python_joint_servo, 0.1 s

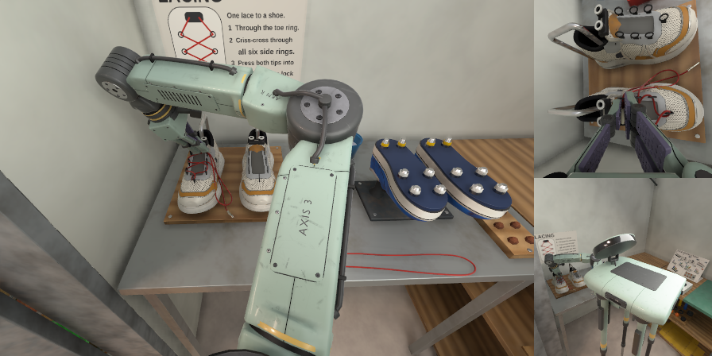R joints 40 115 -87 94 87 -100 -17, 802 -8 159, 28 -40 -87, -87 27 -41, 5. Torso joints 598. Base. Head -17 41. Camera 236 -24 515, 72 -22 -66, -29 -96 0
arm.servo_j([0.705, 2.010, -1.519, 1.635, 1.526, -1.746, -0.304])
arm.gripper.move(0.005)
torso.move(0.598)
base.move(0.000, 0.000, 0.000)
head.move(-0.299, 0.722)

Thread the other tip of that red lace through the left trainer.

arm.servo_j([0.711, 1.999, -1.524, 1.645, 1.512, -1.736, -0.301])
arm.gripper.move(0.000)
